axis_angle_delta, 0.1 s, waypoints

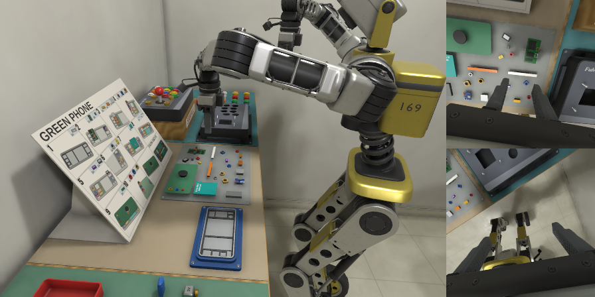R 299 -165 272, 0 0 -100, 0 -100 0, 110. L 477 98 112, -1 0 -100, 19 -98 0, 43. Base. Camera 118 894 496, 32 -82 -47, -93 -37 2

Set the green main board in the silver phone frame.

right position: 0.0 0.0 0.0
left position: 3.5 -0.9 -5.5; rotation: 0.19 -0.42 0.89 1.3
base: 0.0 0.0 0.0
